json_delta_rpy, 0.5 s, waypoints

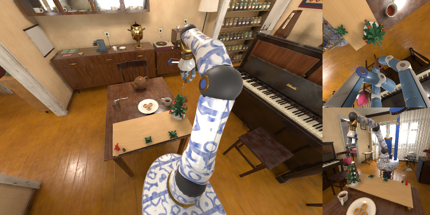R 523 -197 406, 9 -16 -98, 44 -88 19, 24, tips 0 28 102, 14 7 147, -14 8 147. Base. Head -18 47. Camera 16 126 778, 65 -21 -73, -31 -95 0

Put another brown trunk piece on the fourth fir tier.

{"arm": {"position": {"x": 23.8, "y": -1.0, "z": -1.6}, "rotation": {"roll": -0.5, "pitch": 0.1, "yaw": -0.7}, "grip": 0.06, "thumb": {"thumb_x": 0.0, "thumb_y": 0.7, "thumb_z": 0.5}, "index": {"index_x": -9.4, "index_y": -0.7, "index_z": -3.3}, "middle": {"middle_x": 9.9, "middle_y": -1.8, "middle_z": -4.0}}, "base": {"forward": 0.1, "left": 0.0, "turn_left": 0.0}}
